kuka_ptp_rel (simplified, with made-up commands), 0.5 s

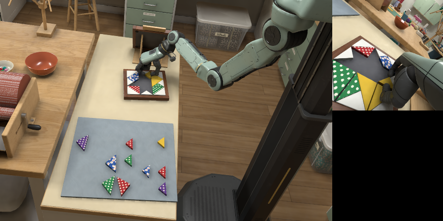R joints 54 26 71 31 -76 -59, 525 -423 26, 0 0 -100, 100 5 0, 13, tips 22 33 129, 23 77 130, 8 53 81, -13 50 73. Torso joints 671. Base. Camera 514 1056 1169, -6 -73 -68, -99 -4 13

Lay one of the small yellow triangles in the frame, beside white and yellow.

PTP_REL {A1 0.29, A2 0.16, A3 -0.40, A4 0.12, A5 0.07, A6 -0.39}
GRIP(9.8)
